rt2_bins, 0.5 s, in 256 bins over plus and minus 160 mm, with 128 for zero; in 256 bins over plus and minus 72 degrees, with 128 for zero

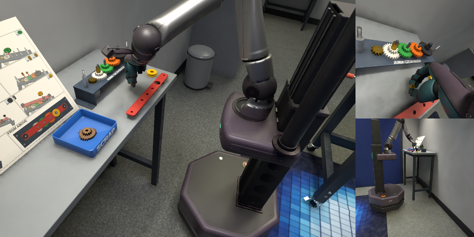R 508 98 872, 0 0 -100, 60 -80 0, 6, tips 15 37 124, 24 58 126, 6 58 125, -10 40 61, -21 40 55. Base. Camera 229 742 1357, 11 -72 -68, -96 -25 10

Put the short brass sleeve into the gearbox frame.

0 151 125 177 128 128 146 255 128 130 127 128 127 127 127 127 127 128 129 126 127 128 126 128 128 128
